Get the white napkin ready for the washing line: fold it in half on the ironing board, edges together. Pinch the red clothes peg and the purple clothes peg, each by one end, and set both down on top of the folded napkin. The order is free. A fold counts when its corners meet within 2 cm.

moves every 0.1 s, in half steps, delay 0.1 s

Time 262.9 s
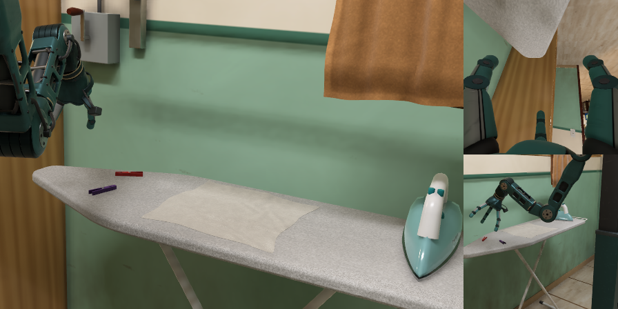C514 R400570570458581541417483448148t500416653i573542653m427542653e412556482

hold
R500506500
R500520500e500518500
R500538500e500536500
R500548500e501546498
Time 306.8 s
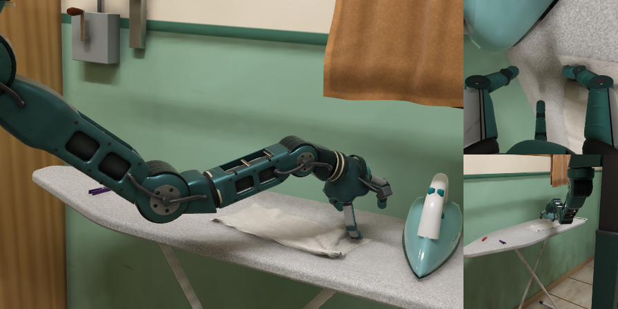C514 R577599519543579544414551492083t500450652i543525652m457525652e478574468

R521498495
R510482495i501501501
R493466495
R468454499502502501500
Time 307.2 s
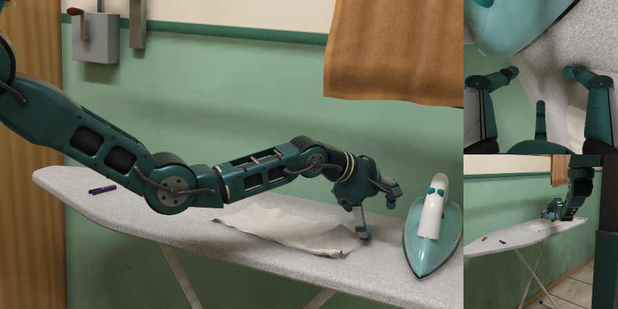C514 R580597518542579544414551492084t500450652i543525652m457525652e479572468

R446454501504504501500
R430462504503506503500
R426470504502506505500
R438480505502506505500
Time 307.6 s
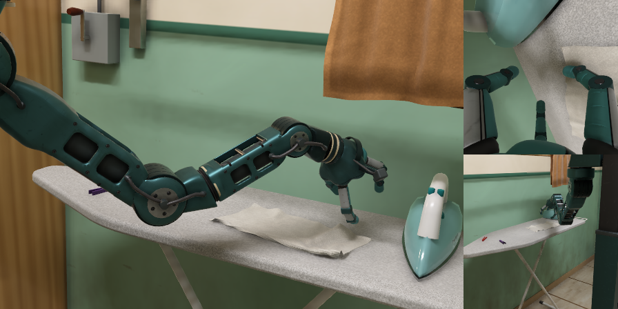C514 R568588518543579544413550496084t500450652i544525653m457525652e472580468

R456486505
R478494502
R494498500500500500500
hold
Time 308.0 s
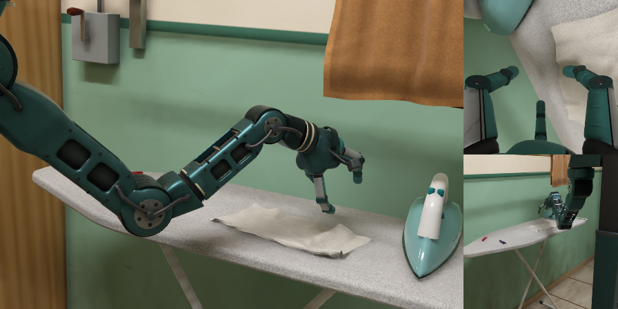C514 R561586519543579544412548499084t500450652i544525653m457525652e469582469

hold
R484498509t500503500i498499500m502499500
R465498519498500499500t500508500i493496500m507496500
R439496533494502500500t500512500i490494500m510494500
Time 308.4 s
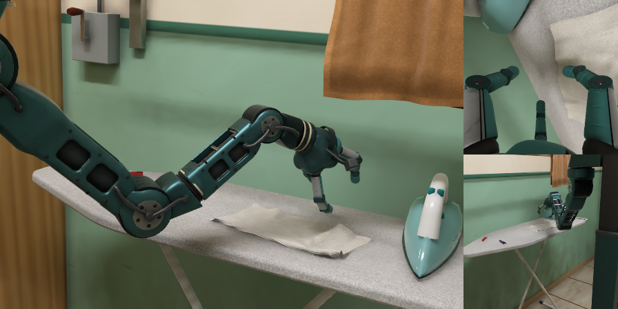C514 R557586521543579544413549499079t500453652i542524653m458524652e467584470

R418494542492502499500t500512500i490494500m510494500
R405496548492500499500t500512500i489494500m510494500
R403496549492500499500t500512500i489494500m510494500
R400494550492502499500t500503499i496497498m504498499
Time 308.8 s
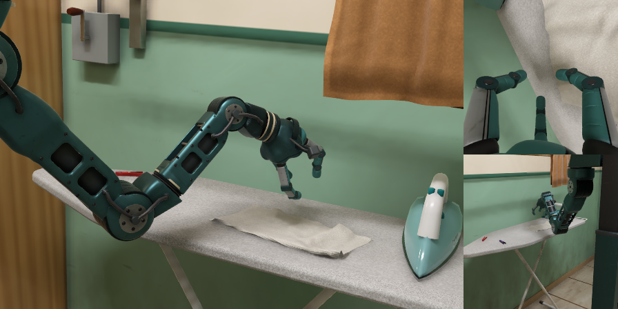C514 R536584531545581538413549496047t500470652i528516653m472516652e457588476

R400494550491502501500t500511496i485491494m515491494
R402496551489502500500t500503500i497498500m503498500
R401498553490500498500t500506499i493496498m507496498
R399498552492500499500t500513495i484491493m515491493
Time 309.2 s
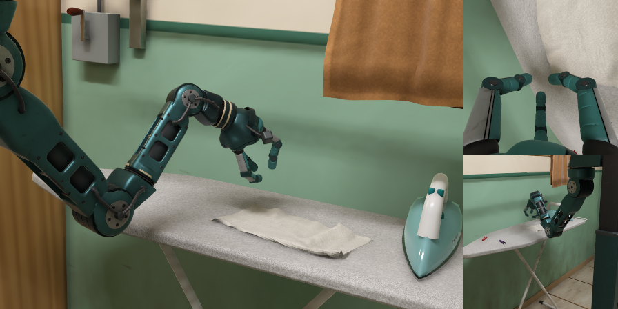C514 R518584541546583533414550494034t500474651i522512651m478513651e446590484

R401500553492502499500t500500501i499499500m501500500
R403502554491502501500t500506498i491495497m509495497
R402502555491500501500t500491505i511507506m489506506
R404504556490500498500t500494502i509505504
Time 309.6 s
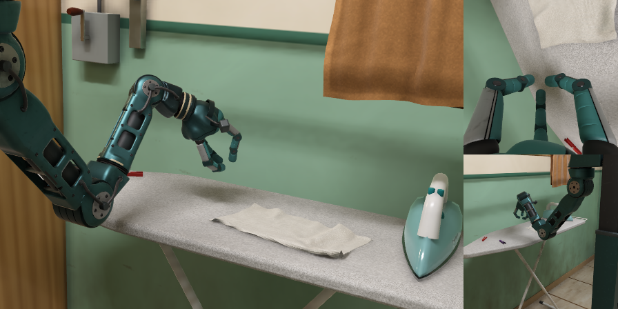C514 R497584552546584527414550492019t500480650i514508649m486508648e436589492

R404506556490502498500
R404508556492502499500
R406510557492500499500
R406512559491500501500
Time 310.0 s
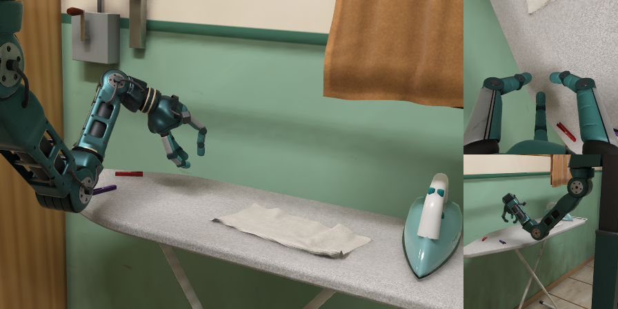C514 R477585565548585521414551490037t500473652i523513652m477513653e424586499

R406514559491502501500
R407514559492502499500
R407514559492500499500
R407514559490500498500
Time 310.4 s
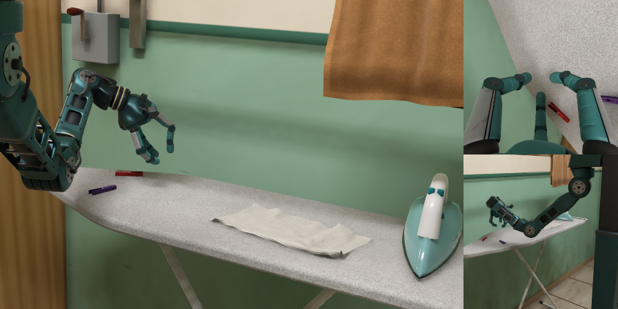C514 R457589577548586515414550487037t500473652i523513652m477514653e414578508

R408514557492500499500
R414520553494500500500
R425526547496500500500
R445526533497500501500
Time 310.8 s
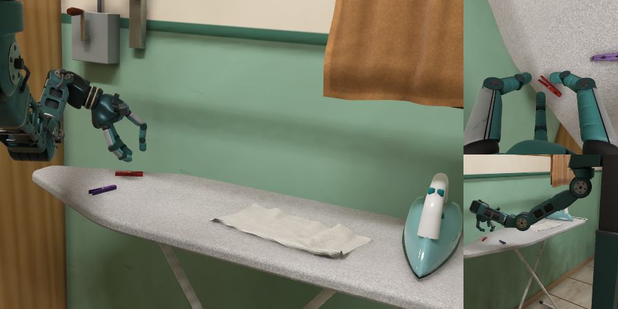C514 R439593589550586510415551485037t500473652i523513652m477514653e404564516

R465522519
R484514509499500502500
hold
hold
